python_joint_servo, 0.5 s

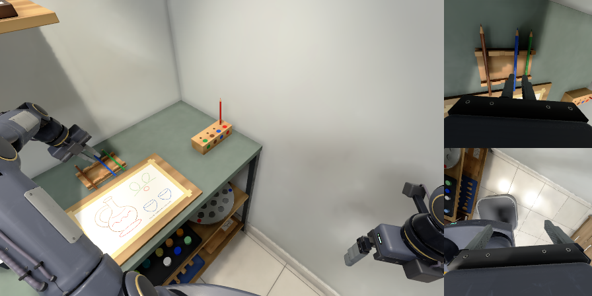R joints -16 -21 -8 126 -23 80 13, 241 -270 165, 0 0 -100, 0 -100 0, 110. L joints 49 28 3 69 6 66 10, 448 566 81, 30 -21 -93, 81 -45 36, 15. Torso joints 450. Base. Camera 51 18 627, 69 14 -71, 20 -98 0
right.servo_j([-0.276, -0.373, -0.145, 2.192, -0.405, 1.388, 0.230])
right.gripper.move(0.110)
left.servo_j([0.849, 0.490, 0.054, 1.201, 0.112, 1.151, 0.166])
left.gripper.move(0.015)
torso.move(0.450)
base.move(0.000, 0.000, 0.000)

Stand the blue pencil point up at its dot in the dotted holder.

left.servo_j([0.878, 0.536, 0.057, 1.153, 0.141, 1.194, 0.152])
